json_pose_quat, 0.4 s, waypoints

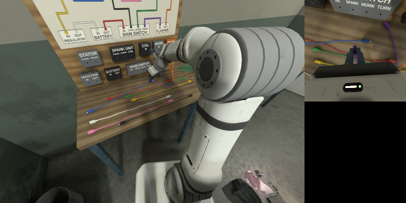R 591 111 894, 41 35 -84, 64 -77 0, 11. Base. Camera 5 144 1255, 71 -5 -70, -7 -100 0
{"arm": {"position": [0.591, 0.111, 0.894], "rotation": [0.095, -0.902, -0.328, -0.264], "gripper": 0.011}, "base": [0.000, 0.000, 0.000]}

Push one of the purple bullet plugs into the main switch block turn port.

{"arm": {"position": [0.657, 0.090, 0.898], "rotation": [0.061, -0.934, -0.214, -0.279], "gripper": 0.000}}
